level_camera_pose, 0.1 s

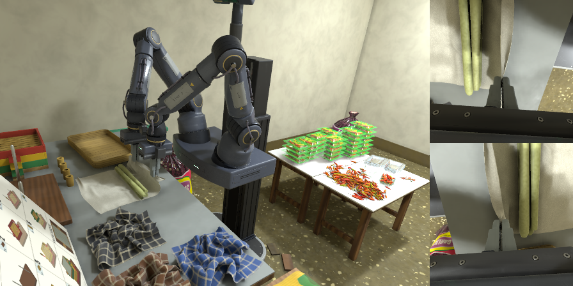R -277 548 1087, -4 100 -3, -79 -5 -61, 2. L -181 546 972, -4 100 -3, 78 5 62, 2. Base. Camera 1390, 3 39 92, 100 -7 0
R431637522496600497421495439002 L455637493496600497578505562002 B500500500

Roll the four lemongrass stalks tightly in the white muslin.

R430636521498600498421497439003 L454636492497600498579503562003
